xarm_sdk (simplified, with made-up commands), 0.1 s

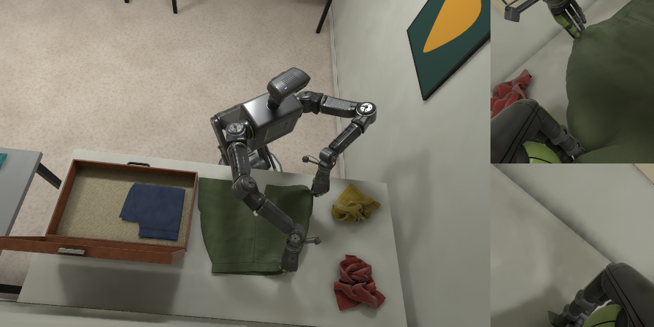R 685 -298 68, 0 -1 -100, 81 -58 0, 0, tips 13 38 125, 22 50 126, 5 51 125, -13 47 122, -28 49 109. L 453 -1 128, 0 0 -100, -81 59 0, 0, tips 14 -36 125, 22 -52 126, 3 -51 126, -12 -47 122, -28 -49 109. Base. Camera 659 -694 1516, -33 30 -90, 52 85 10
right.set_servo_cartesian([684.8, -298.2, 67.9, 179.8, 0.6, 54.4])
right.set_gripper_position(0)
right.move_thumb(13.4, 37.8, 125.1)
right.move_index(22.3, 50.3, 125.7)
right.move_middle(5.0, 51.0, 125.5)
right.move_ring(-12.7, 47.1, 121.9)
right.move_little(-28.0, 49.0, 109.3)
left.set_servo_cartesian([453.2, -1.2, 127.8, 180.0, -0.3, -126.0])
left.set_gripper_position(3)
left.move_thumb(14.0, -36.0, 125.1)
left.move_index(21.7, -52.0, 126.2)
left.move_middle(3.4, -50.7, 125.6)
left.move_ring(-12.5, -46.9, 122.0)
left.move_little(-28.0, -49.0, 109.3)
base.move(0.0, 0.0, 0.0)

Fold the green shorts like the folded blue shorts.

right.set_servo_cartesian([681.2, -301.4, 74.1, 179.9, 0.6, 54.4])
right.set_gripper_position(4)
right.move_thumb(19.7, 76.9, 105.1)
right.move_index(18.3, 29.4, 115.7)
right.move_middle(5.0, 39.8, 119.4)
right.move_ring(-12.5, 47.7, 121.8)
right.move_little(-27.9, 49.8, 109.3)
left.set_servo_cartesian([445.0, -13.1, 151.0, 179.9, -0.4, -126.0])
left.set_gripper_position(0)
left.move_thumb(20.1, -75.2, 104.9)
left.move_index(18.7, -29.8, 115.6)
left.move_middle(4.6, -40.1, 119.4)
left.move_ring(-12.5, -47.2, 122.0)
left.move_little(-27.9, -49.8, 109.3)
base.move(-0.1, -0.1, 0.0)
